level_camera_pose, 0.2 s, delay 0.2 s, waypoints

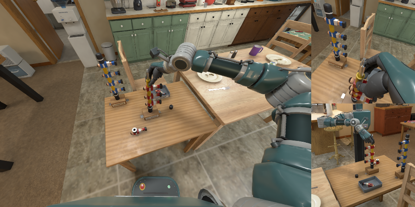R -32 347 418, -44 89 -14, -30 0 95, 13, tips 16 33 124, 24 63 126, 7 60 125, -10 42 59, -21 41 53. Base. Head 0 51. Camera 653, 0 78 62, 100 0 0
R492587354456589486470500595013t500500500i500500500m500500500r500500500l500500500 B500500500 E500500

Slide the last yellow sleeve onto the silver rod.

R492587354456589486470500595015t500499500i500501500m500502500l501499501 E497499
